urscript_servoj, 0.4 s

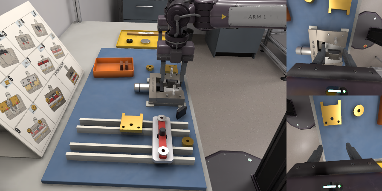R joints -5 0 5 92 -21 -87 -74, 419 -231 73, 0 1 -100, 100 1 0, 70. L joints 6 -7 -34 75 24 -83 102, 420 -5 62, 0 0 -100, -100 -1 0, 52. Torso joints 943. Base. Camera 490 641 450, 3 -81 -59, -100 -5 2
servoj([-0.0950, 0.0083, 0.0841, 1.6112, -0.3751, -1.5109, -1.2940]) # right
rq_move(92) # right
servoj([0.0989, -0.1292, -0.6018, 1.3128, 0.4185, -1.4567, 1.7746]) # left
rq_move(135) # left
set_torso([0.943])
set_base([0.000, 0.000, 0.0000])

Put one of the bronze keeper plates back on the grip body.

servoj([-0.0999, 0.0112, 0.0584, 1.6137, -0.3662, -1.5081, -1.2769]) # right
servoj([0.0662, -0.0495, -0.5913, 1.4851, 0.2763, -1.5668, 1.5476]) # left
set_base([0.000, 0.000, 0.0001])
